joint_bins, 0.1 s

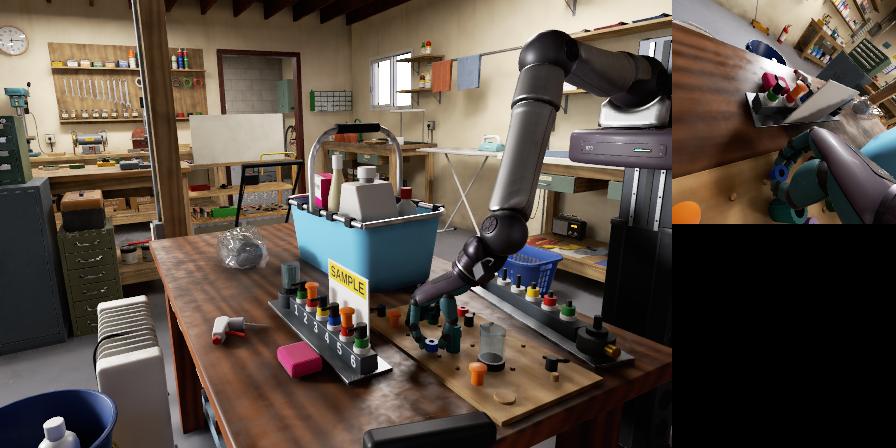R joints -6 84 11 64 95 -39 -55, 671 48 35, 0 0 -100, 69 -72 0, 17, tips 15 30 125, 24 62 126, 6 62 126, -10 41 64, -21 39 58. Torso joints 846. Base. Camera 1165 652 435, -44 -87 -22, -89 45 -3

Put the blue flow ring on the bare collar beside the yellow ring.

129 117 128 141 127 127 132 5 128 128 128 128 126 127 128 127 128 128 128 127 128 128 128 128 128 128 128
